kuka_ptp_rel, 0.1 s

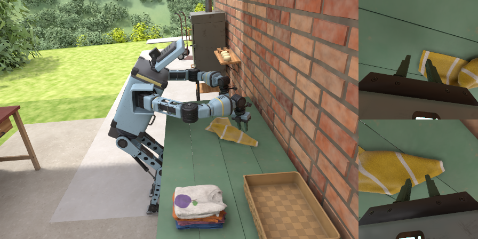R joints 114 41 -83 66 -94 79 -25, 670 -329 877, 18 10 -98, 75 -66 7, 36. L joints 114 9 -84 63 79 -90 -125, 621 45 864, 6 1 -100, 2 -100 -1, 40. Torso joints 367. Base. Camera 332 -1804 1717, -4 89 -45, 100 0 -9

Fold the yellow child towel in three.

R: PTP_REL {A1 0.51, A2 0.35, A3 -0.16, A4 3.89, A5 -0.07, A6 1.67, A7 4.00}
L: PTP_REL {A1 -0.05, A2 -0.67, A3 0.02, A4 -0.85, A5 0.04, A6 -0.06, A7 -0.17}
